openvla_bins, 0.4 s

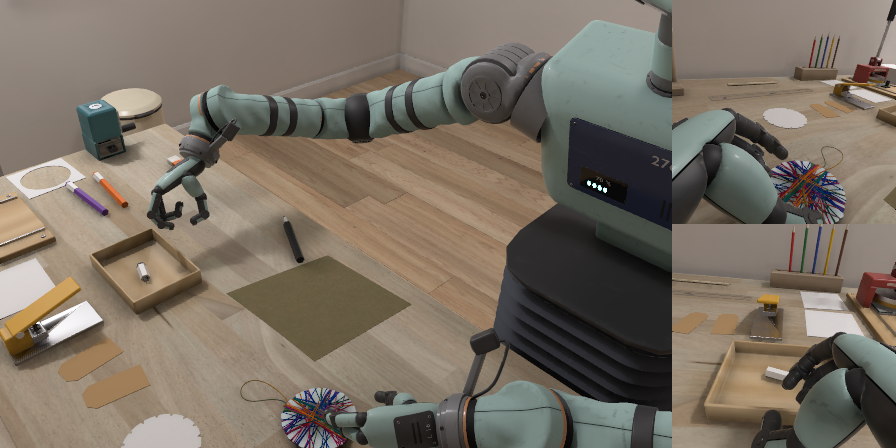R -237 8 939, 24 97 -4, -92 21 -32, 13, tips 15 21 91, 15 57 92, 5 37 61. L 23 202 671, -42 6 91, 89 -19 42, 35, tips 12 -7 105, 13 -72 105, 6 -37 62. Camera 603, 1 -82 -57

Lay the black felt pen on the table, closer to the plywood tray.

182 108 169 141 136 140 40 128 128 128 128 128 128 128 128 128 128 128 128 128 128 128 111 128 128 128 128 128 128 128 128 128
